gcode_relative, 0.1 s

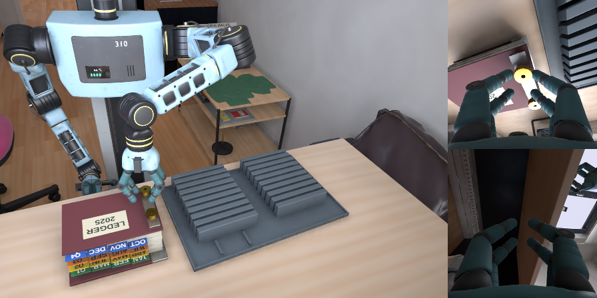R 267 -111 622, 98 15 13, -15 12 98, 16, tips 19 -16 131, 19 17 131, -19 16 131, -19 -16 131. L 499 59 858, 13 -3 -99, 21 98 0, 27, tips 18 22 131, 19 -22 131, -19 -22 131, -19 22 131. Base. Camera 1111 73 1438, -77 23 -59, 25 97 6

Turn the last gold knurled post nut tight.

T1 G91 G1 X0.0 Y0.0 Z0.0 A0.0 B0.0 C0.0 S16.7
T2 G91 G1 X0.2 Y0.4 Z0.3 A-0.1 B-0.1 C1.2 S26.8
T2 M100 (thumb) 1.0 0.3 0.1
